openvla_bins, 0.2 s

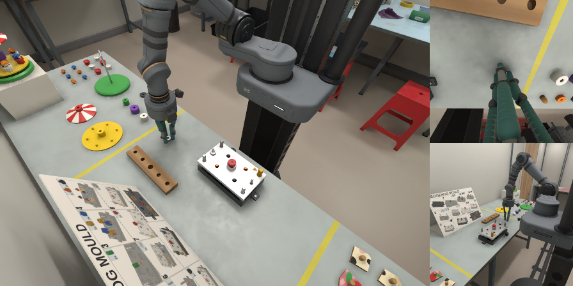R -184 -22 838, -4 63 78, -99 8 -11, 20. Base. Camera 657, 3 -63 -78

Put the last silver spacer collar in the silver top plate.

128 126 124 128 128 128 23 128 128 128
